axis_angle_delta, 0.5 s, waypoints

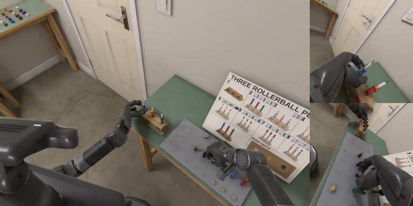R 390 -368 32, 0 0 -100, 67 74 0, 25, tips 15 27 124, 24 67 125, 6 66 125, -10 40 66, -22 39 59. L 562 7 60, 72 -61 -32, -65 -76 0, 30, tips 15 -24 124, 23 -69 125, 6 -69 125, -10 -40 66, -21 -39 60. Base. Camera 17 -259 868, 57 21 -79, 29 -96 -5

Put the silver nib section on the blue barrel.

right position: -0.1 0.0 -0.9; rotation: -0.48 -0.74 -0.47 0.1; thumb: 0.0 0.0 0.0; index: 0.0 0.0 0.0; middle: 0.0 0.0 0.0; ring: 0.0 -0.1 0.0; little: 0.0 0.0 0.0
left position: 0.0 0.0 0.0; gripper: 3.0; thumb: 0.0 0.0 0.0; index: 0.0 0.0 0.0; middle: 0.0 0.0 0.0; ring: 0.0 0.0 0.0; little: -0.1 0.0 0.0
base: 0.0 0.0 0.0
